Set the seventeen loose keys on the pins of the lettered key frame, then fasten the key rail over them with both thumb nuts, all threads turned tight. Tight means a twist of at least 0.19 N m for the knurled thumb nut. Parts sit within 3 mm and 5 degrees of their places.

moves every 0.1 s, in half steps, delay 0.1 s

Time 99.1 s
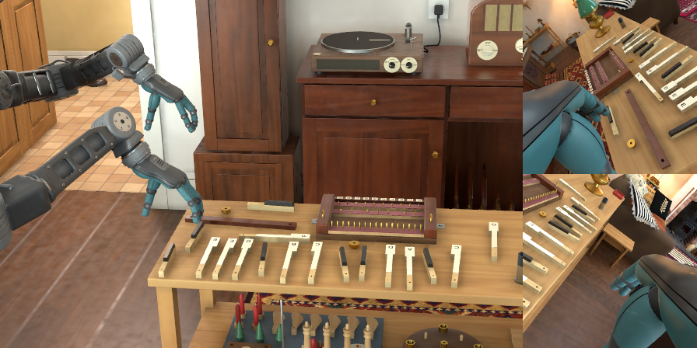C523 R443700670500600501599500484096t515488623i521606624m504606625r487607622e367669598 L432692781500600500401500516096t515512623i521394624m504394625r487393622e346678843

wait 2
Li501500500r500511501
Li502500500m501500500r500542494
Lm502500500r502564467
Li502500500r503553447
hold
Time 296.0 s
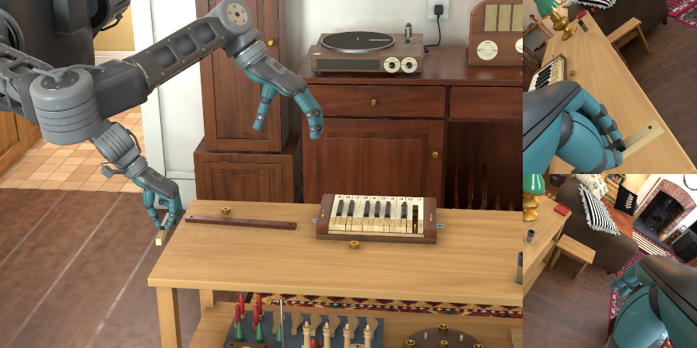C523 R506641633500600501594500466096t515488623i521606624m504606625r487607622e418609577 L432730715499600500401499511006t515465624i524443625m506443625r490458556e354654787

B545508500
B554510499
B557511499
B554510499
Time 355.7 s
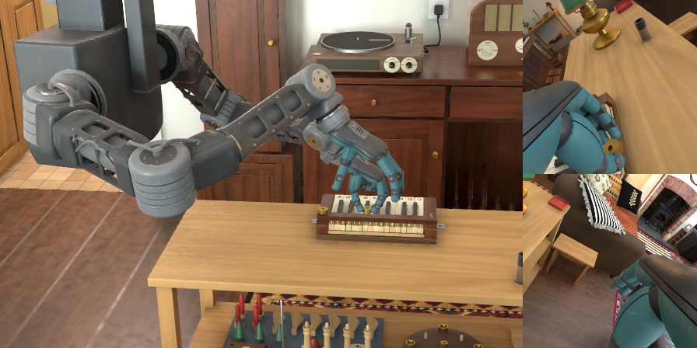C523 R542671627500600501594500466096t515488623i521606624m504606625r487607622e454639570 L557729731500600499400500494017t515469624i524438625m506435625r490458557e467689794

L605498524502426501500e578516403
L607500527502426499500e583504398
L603502524502428499500e583490398
L593510523502444499500
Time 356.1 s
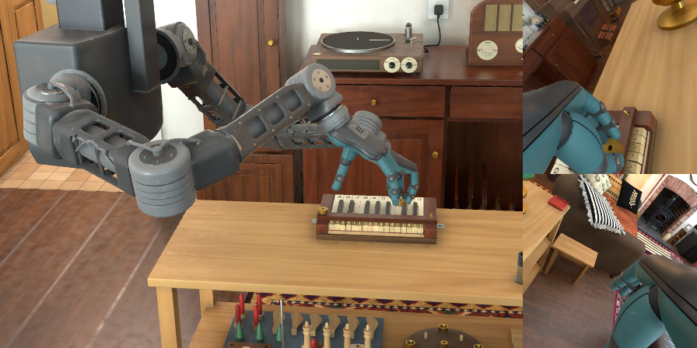C523 R542670627500600501594500466096t515488623i521606624m504606625r487607622e454639570 L578728736499600499417499445016t515468624i524439625m506435625r490457556e482693774

L580516519502462499500
L552526514501480498500
L525530507501492498500
L507522504
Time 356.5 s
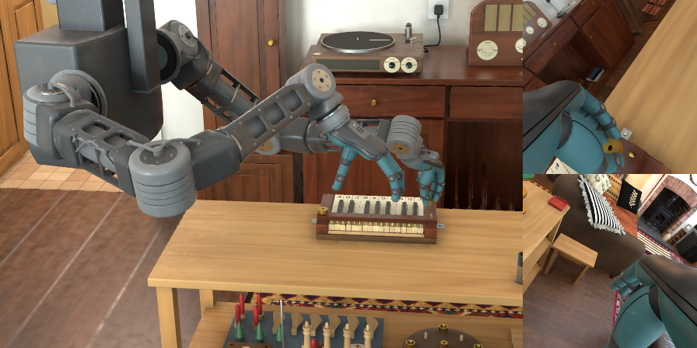C523 R542670626500600501594500466096t515488623i521606624m504606625r487607622e454639570 L594731740500600499437499422016t515468624i524439625m506435625r490457556e495688759

hold
hold
L500500500
L501502498
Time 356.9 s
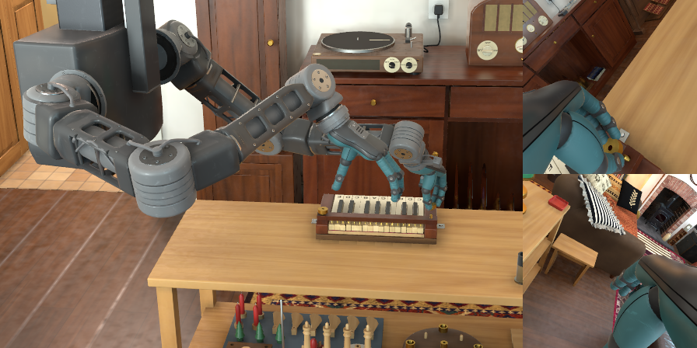C523 R542670627500600501594500466096t515488623i521606624m504606625r487607622e454639570 L595734740500600500438500422016t515468624i524439625m506435625r490457556e495688758

L500508494
L501512488
L501510490
L501504496
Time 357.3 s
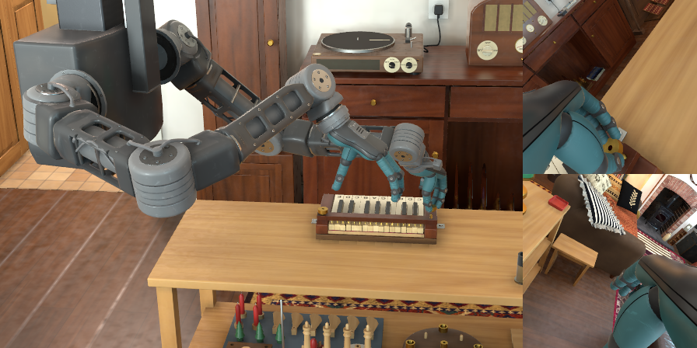C523 R542670627500600501594500466096t515488623i521606624m504606625r487607622e454639570 L595735739500600500437500422016t515468624i524439625m506435625r490457556e496689757

hold
Lt500488496
hold
L500502500
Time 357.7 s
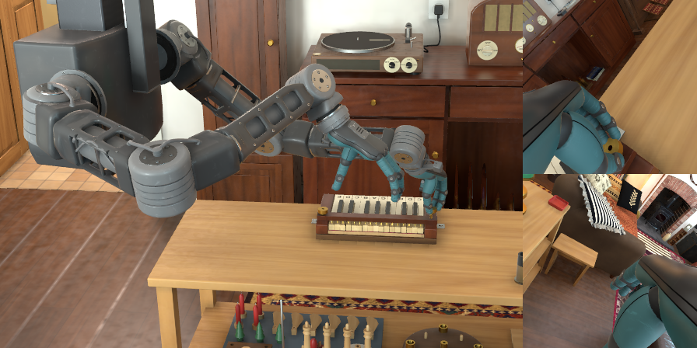C523 R542670627500600501594500466096t515488623i521606624m504606625r487607622e454639570 L595736738500600500437500422016t515468624i524439625m506435625r490457556e496689757

L500504500
L498506501
L496504499
L499502498
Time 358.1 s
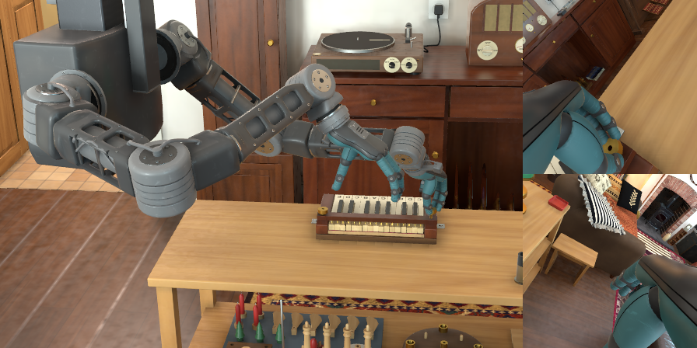C523 R542670626500600501594500466096t515488623i521606624m504606625r487607622e454639570 L595737738500600500437500422016t515469624i524439625m506435625r490457556e495689757

L503502497
L505502497
L506502502
L503500503
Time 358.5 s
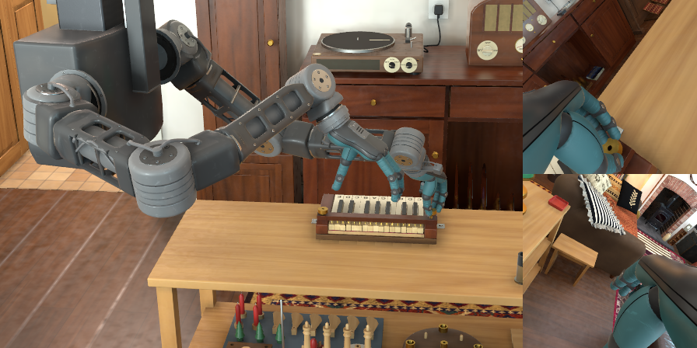C523 R542670627500600501594500466096t515488623i521606624m504606625r487607622e454639570 L595737738500600500438500422016t515469624i524439625m506435625r490457556e496689757

L499500504
L498502501
hold
L501502498
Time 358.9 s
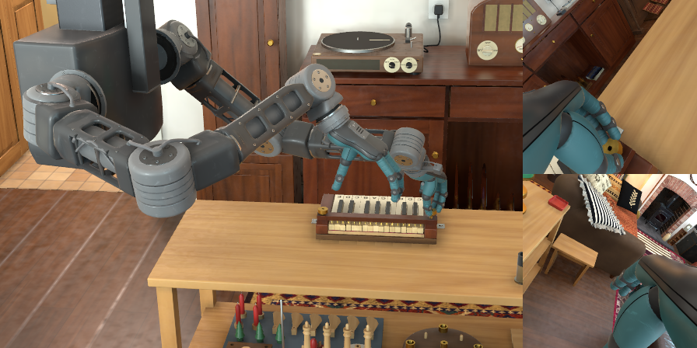C523 R542670626500600501594500466096t515488623i521606624m504606625r487607622e454639570 L595737739500600500437500422016t514469624i524439625m506436625r490457556e495689757

hold
hold
hold
L500502500
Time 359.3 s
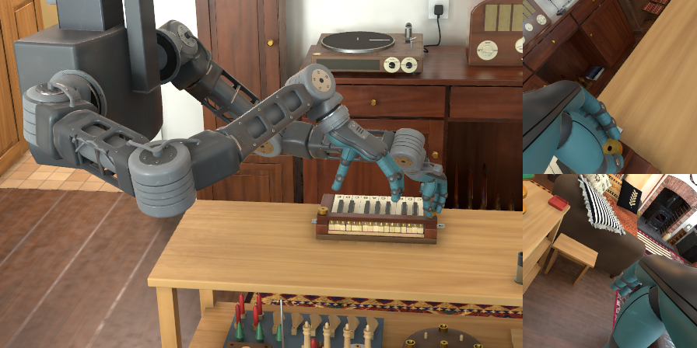C523 R542670627500600501594500466096t515488623i521606624m504606625r487607622e454639570 L595738738500600500437500422016t514469624i524439625m506435625r490457556e495689757

L500506500
L500506500500508500500
L500502500500518500500
L500502500500542500500
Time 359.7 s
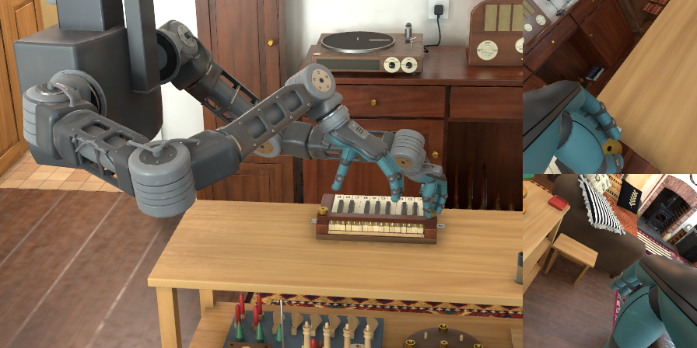C523 R542670626500600501594500466096t515488623i521606624m504606625r487607622e454639570 L595738738500600500436500423016t514469624i523439624m506436625r490457556e495689757

L500502500500564500500
L498502499500580500500t502487496i499504499
L500502500500584500500e477488577
L500502500500574500500
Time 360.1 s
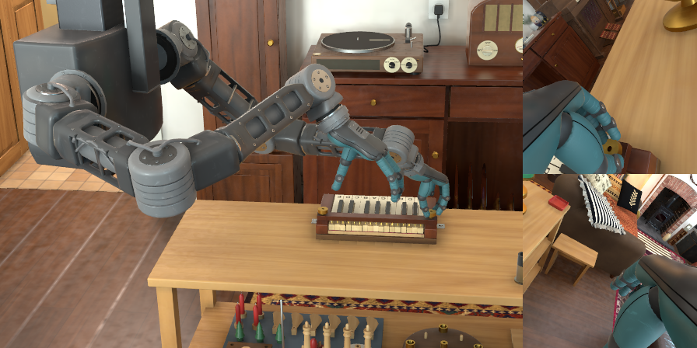C523 R542671627500600501594500466096t515488623i521606624m504606625r487607622e454639570 L595738738500600500411500454016t515469624i523440624m506436624r490457556e490690767

L500502500500556500500
L500502500498532499500
hold
hold
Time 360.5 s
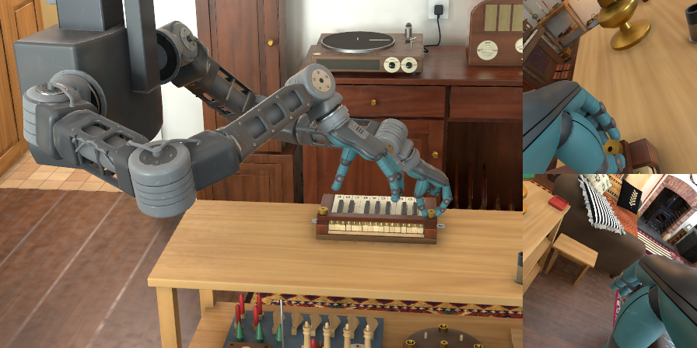C523 R542671627500600501594500466096t515488623i521606624m504606625r487607622e454639570 L595738738500600500400500493016t516470624i523440625m506437624r490457556e489687777

Lt499486496
L500500500
hold
hold
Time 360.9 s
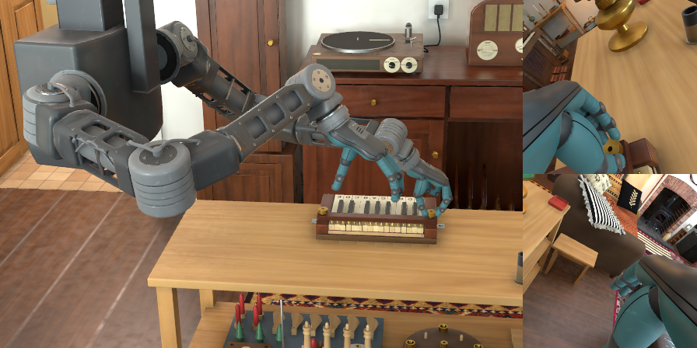C523 R542671627500600501594500466096t515488623i521606624m504606625r487607622e454639570 L595738738500600499400500494016t516470624i523439625m506437624r490457556e488687778

hold
L500500500
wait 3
Lt499487497i500504499
Lt499494499i500502500m500503499
L502502501t500501500i500499500m500499500
L502504501t500502500i500498500m500498500
Lt500504500i500495500m500495500
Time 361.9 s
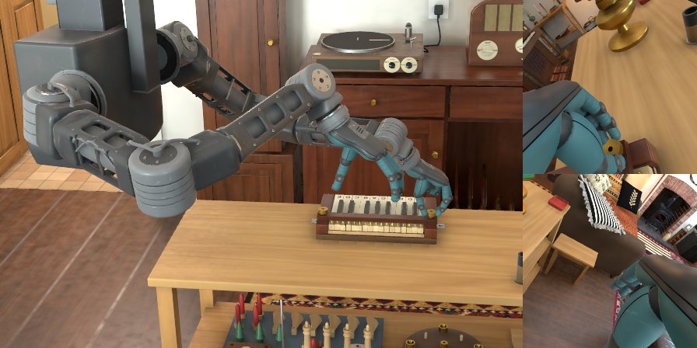C523 R542670627500600501594500466096t515488623i521606624m504606625r487607622e454639570 L595738738500600499400500494019t516471624i523439625m506436624r490457556e488687778

Lt500505499i500493500m500494500r500501503
Lt500505500i500493501m500496501r500502506
Lt500503500r500502508
Li500498500
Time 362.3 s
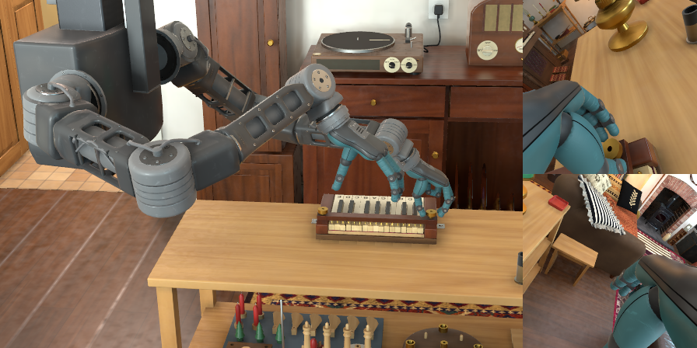C523 R542670627500600501594500466096t515488623i521606624m504606625r487607622e454639570 L595739738500600499400500494030t515476624i523431625m506430625r490459560e488687777

Lr500501504
Lm500499500
Li500499500r500500502
L498500501
L485500517
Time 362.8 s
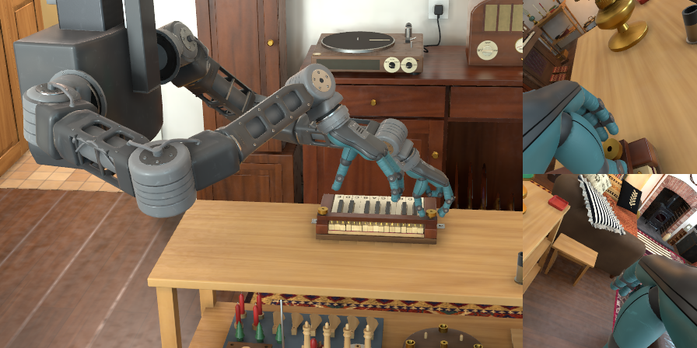C523 R542670626500600501594500466096t515488623i521606624m504606625r487607622e454639570 L595738738500600499400500494032t515477624i523430625m506429625r490460566e488687777

L469500539
L468500535502498501500
L480502505501494502500
L493502473499490502500i500506499
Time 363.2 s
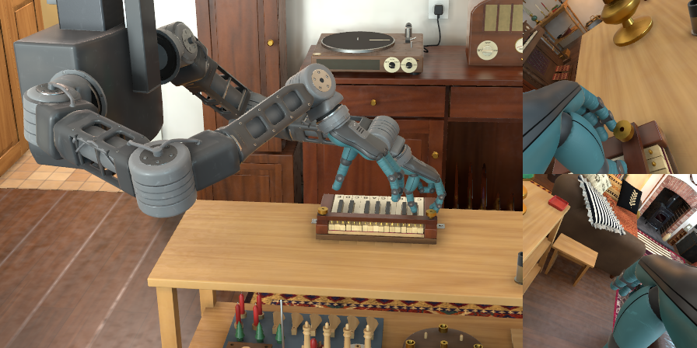C523 R542671627500600501594500466096t515488623i521606624m504606625r487607622e454639570 L590738744501600500400501493034t515477624i524426626m506429625r490460566e484687783

L503502457498490499500i500506499
L502504453498492499500i501509499
L497506458499492502500i500511499
L496506462499492502500i499510499m501504499
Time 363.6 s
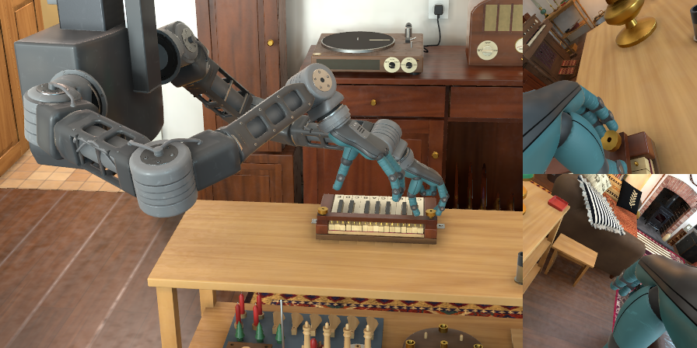C523 R542670626500600501594500466096t515488623i521606624m504606625r487607622e454639570 L592738738501600500401501486036t515477624i524427626m506424627r490460566e486689779

L500504463499492502500m501509498
L519504476499490502500i500499500m501511498
L548502505500490500500i500496500m500511497
L553498533500490500500m500503499
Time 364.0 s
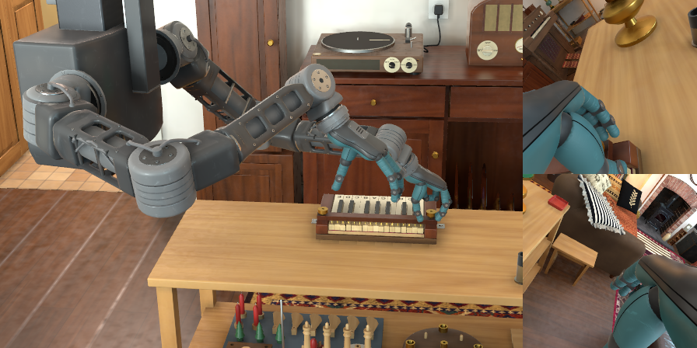C523 R542671626500600501594500466096t515488623i521606624m504606625r487607622e454639570 L596739733500600500402500478030t515477624i524433625m507432625r490460566e490689770

L527496545500490500500i500497500m500498500
L498500545500490500500m500497501
L483502547501490498500t497498500
L464502542502490499500t492497500
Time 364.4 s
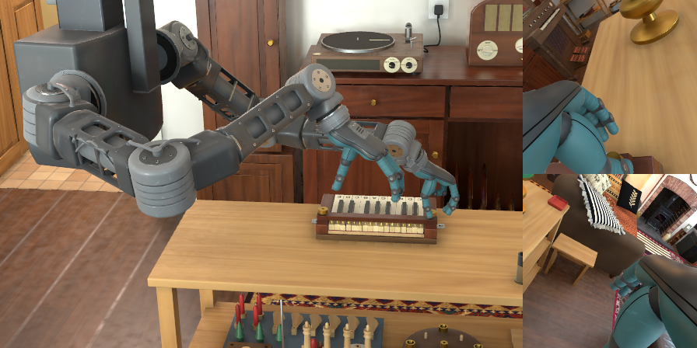C523 R542670626500600501594500466096t515488623i521606624m504606625r487607622e454639570 L599738739500600499404500473034t523480625i524430625m507430625r490460566e492688770

L439502525502490501500t489494499
L446500494500492500500t494494499
L474502472500492500500t500499499e492506498
L503500466500490500500t502500500
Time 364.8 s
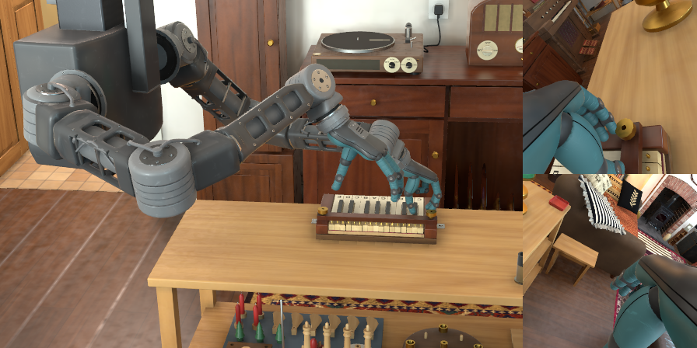C523 R542671627500600501594500466096t515488623i521606624m504606625r487607622e454639570 L589738743501600500406501466032t512476624i523427625m507430625r490460566e484691777

L513500460499490502500t502501500i501504500
L512500454498492501500i501505500
L511502453498494499500i501509499
L510502457498494499500i500510499
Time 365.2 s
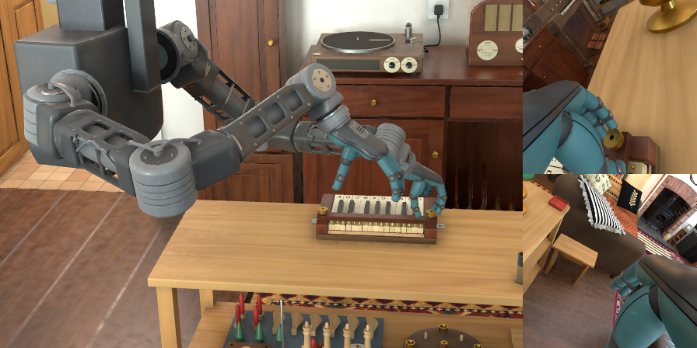C523 R542670627500600501594500466096t515488623i521606624m504606625r487607622e454639570 L592738738500600500409500458036t514476624i524425626m506425626r490460566e488691771

L511502458499492502500i500507499
L526502482499490502500i500501500m500510498
L544502520500490500500i500497500m500509498
L541498548501490498500m500502499
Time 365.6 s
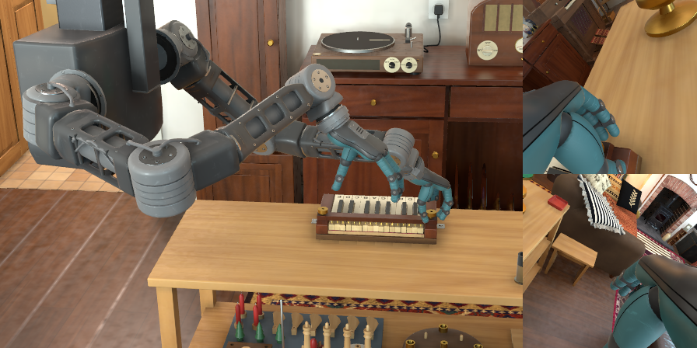C523 R542670626500600501594500466096t515488623i521606624m504606625r487607622e454639570 L596738732500600500412500453029t514476624i524433625m507431625r490460566e492690764

L514498549500492500500m500498500
L485502541500492500500
L470502542500490500500
L454502531502490501500t493497500
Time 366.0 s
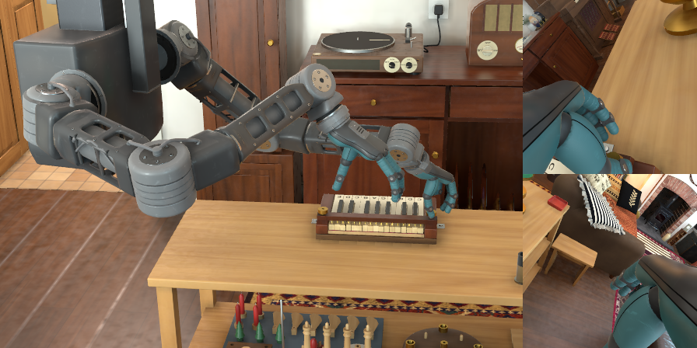C523 R542670626500600501594500466096t515488623i521606624m504606625r487607622e454639570 L598738740500600499415500447035t522480625i524430625m507430625r490460566e493689765

L438502508502490501500t491494499
L450502476500490500500
L481502464500490500500t500499500
L511500466500490500500t502501500
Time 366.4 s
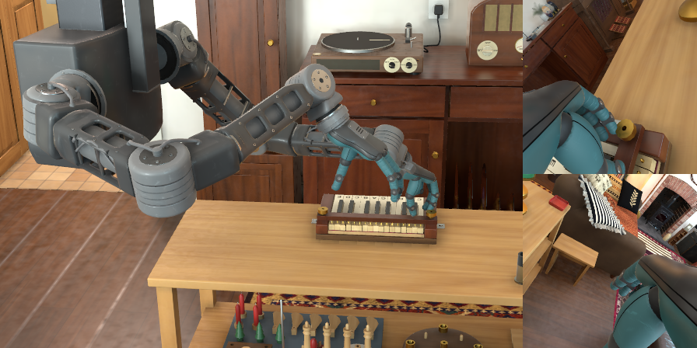C523 R542671627500600501594500466096t515488623i521606624m504606625r487607622e454639570 L588738741501600500420500441032t513476624i524427625m507430625r490460566e486693769

L522500464500492500500
L524500459498494501500i501506500e530488465
L521500460498494501500i501509499
L521500462498492499500i500510499
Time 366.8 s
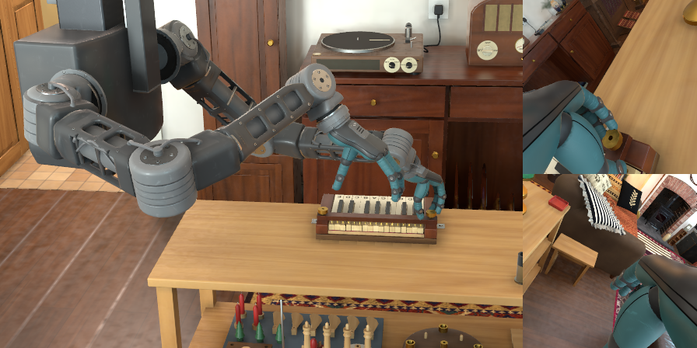C523 R542670627500600501594500466096t515488623i521606624m504606625r487607622e454639570 L593738737500600500424500435036t515477624i524426626m506424626r490460566e491692763

L520502464500492500500m500508499
L528502489500492500500i499500500m500510498
L539500533500490500500i500497500m500510498
L528498557500490500500m500502500
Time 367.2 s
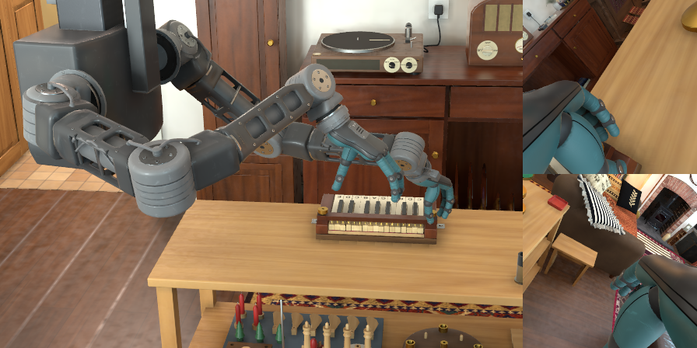C523 R542670626500600501594500466096t515488623i521606624m504606625r487607622e454639570 L598739733500600500428500431030t515477624i524433625m506431625r490460566e496689755

L501498552500490500500m500498500
L472502536500492500500m500497501
L459504530500490500500t497499500
L448506517502490501500t493499500
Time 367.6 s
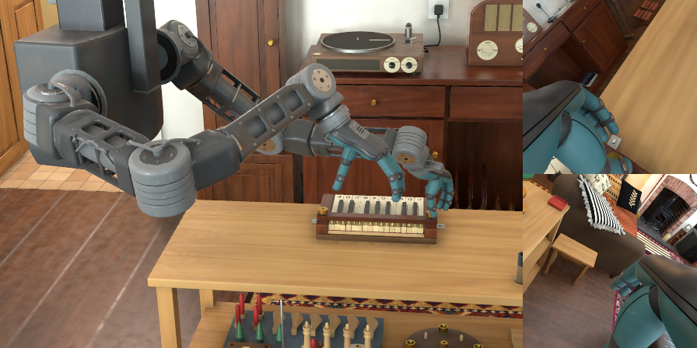C523 R542670626500600501594500466096t515488623i521606624m504606625r487607622e454639570 L598738741501600499433500426033t522479624i524430625m506430625r490460566e496688758

L439506490502490501500t490495500
L457502466500494500500
L492500461t500499500
L520498472
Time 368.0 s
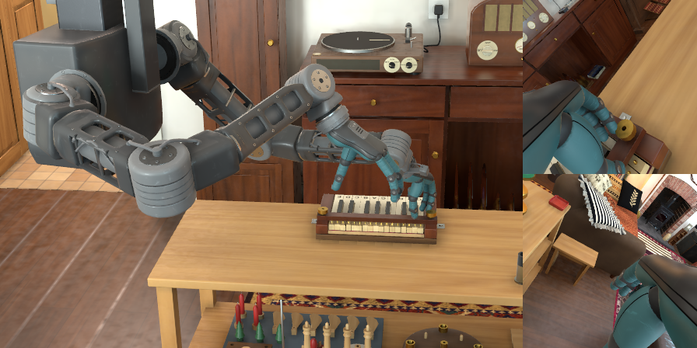C523 R542671627500600501594500466096t515488623i521606624m504606625r487607622e454639570 L588739740501600500438500422033t513476625i524427625m506430625r490460566e490693761

L530498473
L530498467i501506500
L526500466t501500500i500509500
L523500467i499509499
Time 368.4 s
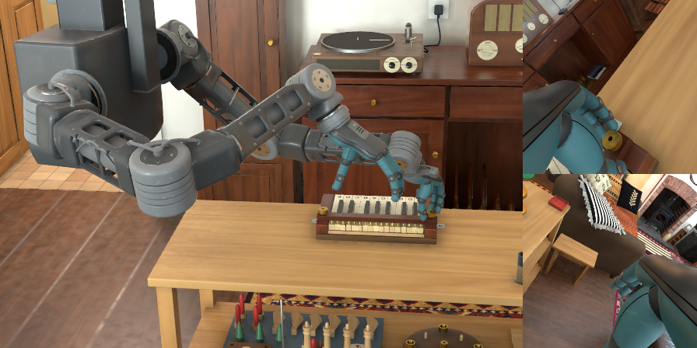C523 R542670627500600501594500466096t515488623i521606624m504606625r487607622e454639570 L593738736500600500438500421036t514477624i524426626m506424627r490460566e494691756

L525500469m501508498
L529500493i500499500m500510497
L532502536500500500500i500497500m500509497
L519500559m500501500e509488527
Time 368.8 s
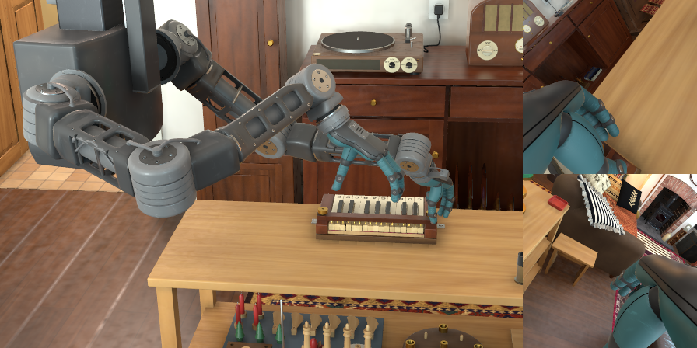C523 R542670626500600501594500466096t515488623i521606624m504606625r487607622e454639570 L598738733500600500437500422030t515477624i524432625m506431625r490460566e498687751

L495498550m500498501
L470502533
L457504528
L447504513t492499499
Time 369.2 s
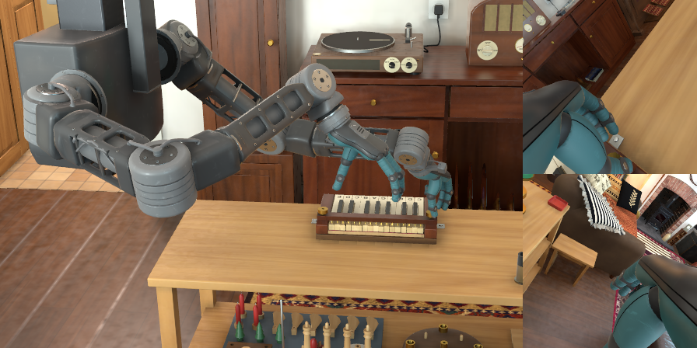C523 R542670626500600501594500466096t515488623i521606624m504606625r487607622e454639570 L598738741501600499437500422033t523478625i524430625m506430625r490460566e497687757

L439504488t490496499
L459502466t494496499
L493502463t500499500
L519500474
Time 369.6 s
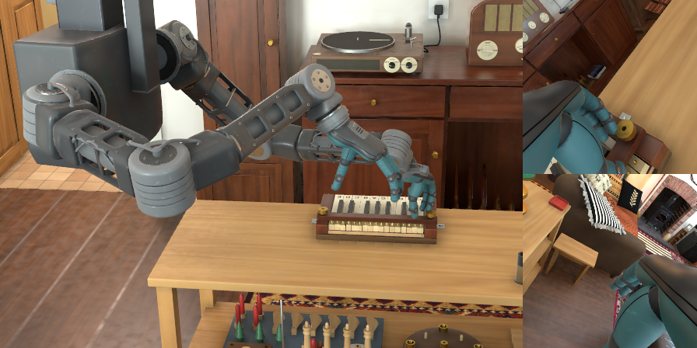C523 R542671627500600501594500466096t515488623i521606624m504606625r487607622e454639570 L588739739501600500438501422033t513477624i523427625m506430625r490460566e490693761

L528498472
L530498467i501506500
L526500466i501509499
L525500467i501509499
